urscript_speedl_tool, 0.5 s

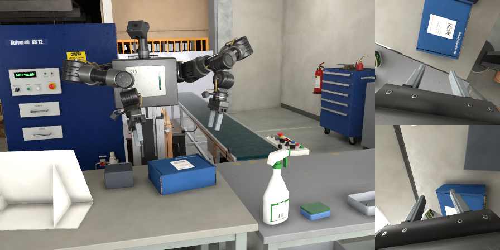R -215 377 1329, 21 82 -54, -30 58 76, 60. L 107 348 1439, -23 97 -9, -36 0 93, 59. Base. Camera 626, -1 23 97, 100 3 0

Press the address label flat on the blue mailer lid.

halt
